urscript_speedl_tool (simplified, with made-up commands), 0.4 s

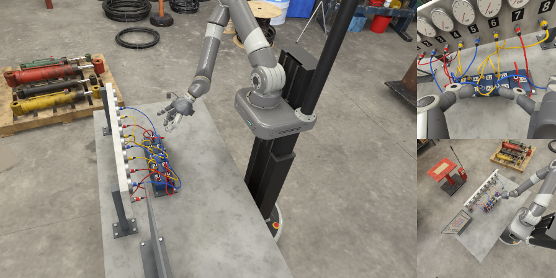R -138 943 1048, -59 70 -41, -25 32 91, 46, tips 0 -35 159, 30 125 157, 0 34 160, -30 125 157. Base. Camera 1989, 5 69 72, 100 -8 0

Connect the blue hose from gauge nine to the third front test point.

speedl(in_tool([0.053, -0.018, -0.112, 0.01, -0.01, 0.00]), a=5)
rq_move(175)
set_thumb([0.000, 0.000, -0.003])
set_index([0.000, 0.000, 0.000])
set_middle([0.000, 0.000, 0.000])
set_ring([0.000, 0.000, 0.000])
set_base([0.000, 0.000, 0.000])
